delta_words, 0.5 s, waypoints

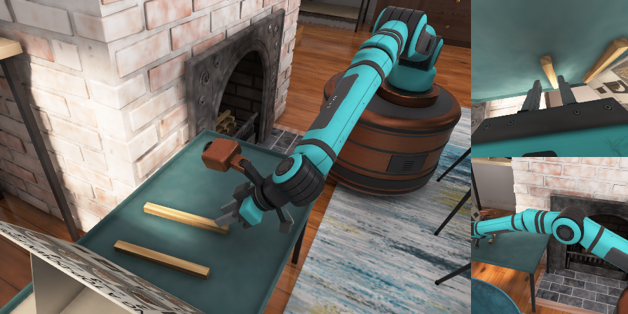R -8 595 553, -67 71 21, -30 0 -95, 33. Base. Camera 1100, 2 60 80, 100 -3 0

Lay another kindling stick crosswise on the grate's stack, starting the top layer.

R left 1 down 35 near 1 tipaway 0 B500500500
